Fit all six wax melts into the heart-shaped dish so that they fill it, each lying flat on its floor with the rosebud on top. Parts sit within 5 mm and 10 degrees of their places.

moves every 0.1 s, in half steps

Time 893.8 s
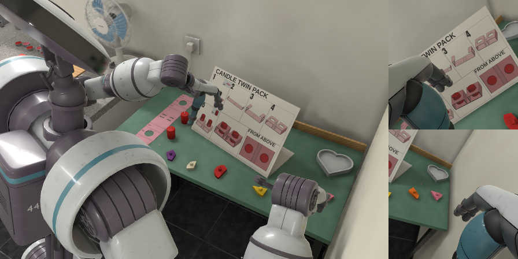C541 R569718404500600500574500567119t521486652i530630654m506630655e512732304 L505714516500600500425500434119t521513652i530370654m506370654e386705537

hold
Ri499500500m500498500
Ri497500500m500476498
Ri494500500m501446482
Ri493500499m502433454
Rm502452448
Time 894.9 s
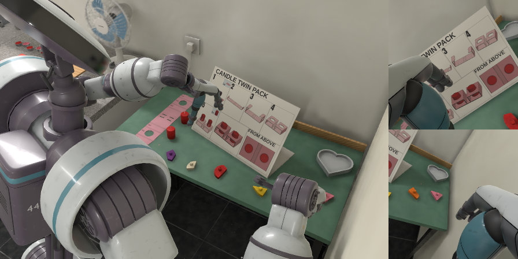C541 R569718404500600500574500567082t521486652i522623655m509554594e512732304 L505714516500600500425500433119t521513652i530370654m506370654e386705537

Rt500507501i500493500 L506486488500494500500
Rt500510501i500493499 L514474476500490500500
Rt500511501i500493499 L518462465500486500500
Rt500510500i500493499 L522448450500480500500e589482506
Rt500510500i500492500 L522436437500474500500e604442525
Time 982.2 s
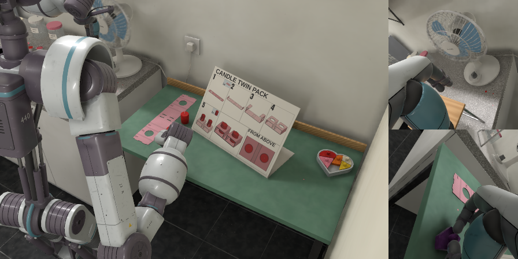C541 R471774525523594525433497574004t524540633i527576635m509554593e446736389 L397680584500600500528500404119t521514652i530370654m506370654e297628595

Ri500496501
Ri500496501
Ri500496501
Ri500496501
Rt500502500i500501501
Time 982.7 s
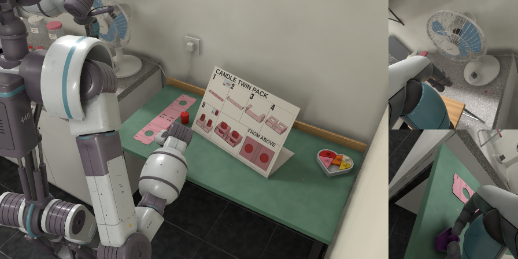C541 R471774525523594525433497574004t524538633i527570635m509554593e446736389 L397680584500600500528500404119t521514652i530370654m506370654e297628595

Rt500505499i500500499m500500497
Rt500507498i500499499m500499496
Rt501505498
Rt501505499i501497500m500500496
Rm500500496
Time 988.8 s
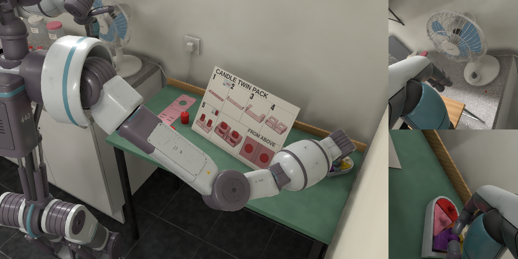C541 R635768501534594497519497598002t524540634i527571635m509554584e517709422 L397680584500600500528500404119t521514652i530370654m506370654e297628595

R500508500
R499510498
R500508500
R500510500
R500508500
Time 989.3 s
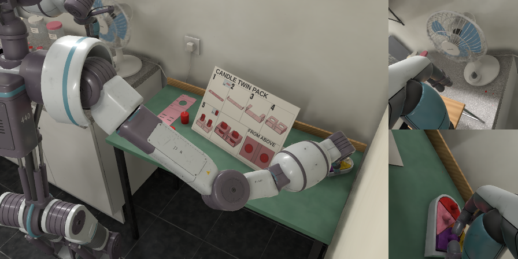C541 R635770501534594497519497598002t524540634i527571635m509554584e517710422 L397680584500600500528500404119t521514652i530370654m506370654e297628595

R500508500
R500506500
R500506500
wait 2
R500502500t500501499i500498499
R500500500t501500500i500499500
Rt500499500i500501500
Rt500499500
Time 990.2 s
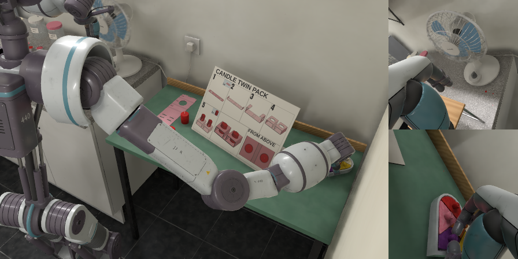C541 R635771501534594497519497598002t524540634i527571635m509554584e517710423 L397680584500600500528500404119t521514652i530370654m506370654e297628595

Rt500499500i500502500
Rt500498500
Rt500494500i499506500
Rt500495500i499508500m500500504
Rt500498500m500500506
R500494500i500502500m500500507
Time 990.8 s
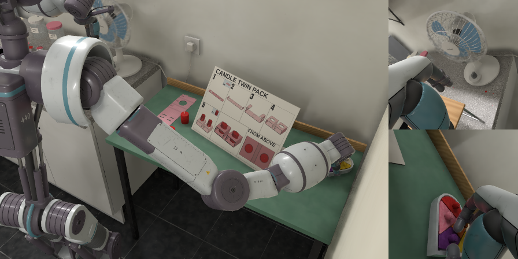C541 R635771501534594497519497598012t524535633i526580635m509554589e517710423 L397680584500600500528500404119t521514652i530370654m506370654e297628595

R500484500
R499470498500502500500t500501500i500499500
R496456495498506501500t500502500m500500501
R490446487499514506500
R483440478502522509500
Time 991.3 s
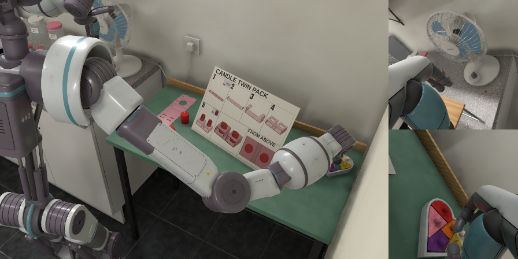C541 R634761500532595494525497597009t524537633i526579635m509554592e517708419 L397680584500600500528500404119t521514652i530370654m506370654e297628595

R475444469504526515500
R470448462505528519500
R467452462505530519500
R466454460504530515500
R467456462503526510500
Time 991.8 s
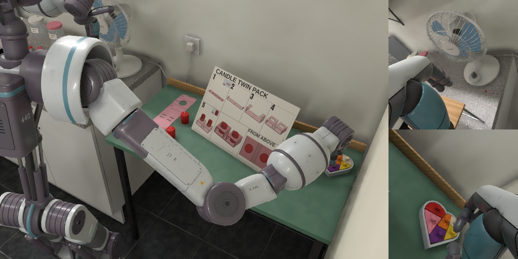C541 R625749491518598493549498587009t524537633i526579635m509554592e513708409 L398680584500600500528500404119t521514652i530370654m506370654e297628595

R470458465502522506500
R475466471500514503500
R480476478
R489486486498502501500
hold
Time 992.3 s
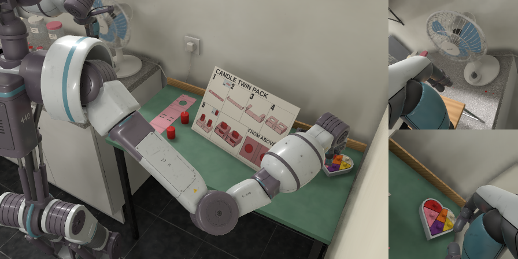C541 R620742485515598492556498583009t524537633i526579635m509554592e508709403 L397680584500600500528500404119t521514652i530370654m506370654e297628595

hold
R500500500500500500500
hold
R500500500
hold
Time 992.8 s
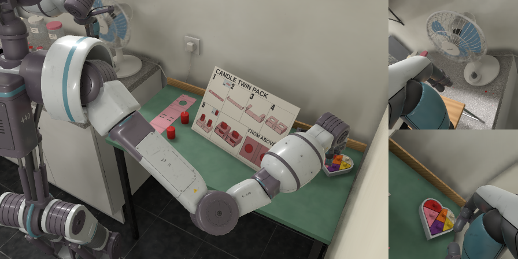C541 R620742485515599492556498583009t524537633i526579635m509554592e508709403 L397680584500600500528500404119t521514652i530370654m506370654e297628595

hold
hold
hold
hold
hold
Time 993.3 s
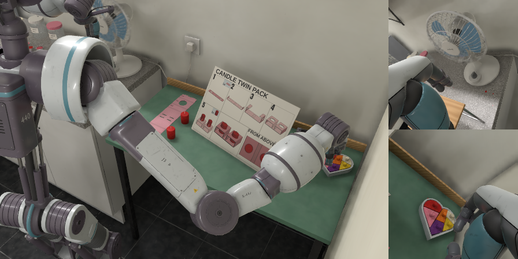C541 R620742485515599492556499583009t524537633i526579635m509554592e508709403 L397680584500600500528500404119t521514652i530370654m506370654e297628595

done
